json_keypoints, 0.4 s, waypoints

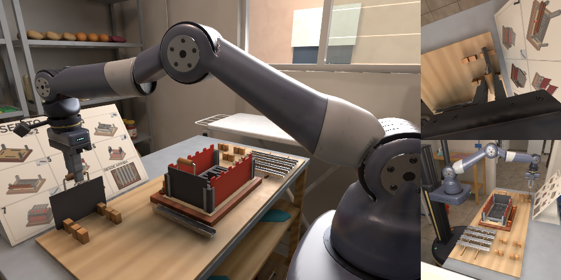R 694 192 145, 0 0 -100, 100 0 0, 15. Base. Camera 77 462 427, 56 -77 -31, -81 -59 -1
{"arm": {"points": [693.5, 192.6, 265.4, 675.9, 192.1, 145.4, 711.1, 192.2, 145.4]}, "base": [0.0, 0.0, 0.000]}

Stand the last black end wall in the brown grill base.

{"arm": {"points": [685.8, 176.9, 350.1, 675.7, 175.7, 230.1, 695.7, 176.9, 230.1]}, "base": [0.0, -0.2, 0.000]}
